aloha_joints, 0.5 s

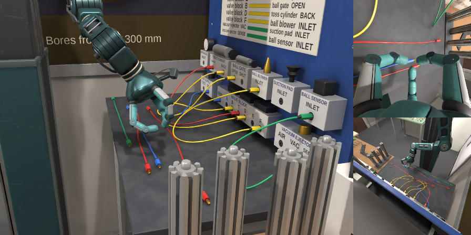R joints 79 -31 110 39 -80 22, 216 -171 82, 33 -53 -78, -56 -77 29, 21, tips 0 -19 136, 17 10 136, -17 10 136. Torso joints 841. Base. Camera 55 -895 375, 25 91 -34, 97 -26 1
[1.377, -0.541, 1.926, 0.680, -1.394, 0.388, 0.15, 0.000, -0.019, 0.136, 0.017, 0.010, 0.136, -0.017, 0.010, 0.136, 0.841, 0.000, 0.000, 0.000]

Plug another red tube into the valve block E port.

[1.628, -0.553, 1.830, 0.657, -1.299, 0.400, 0.15, 0.000, -0.019, 0.136, 0.017, 0.010, 0.137, -0.016, 0.009, 0.136, 0.841, 0.000, 0.000, 0.000]
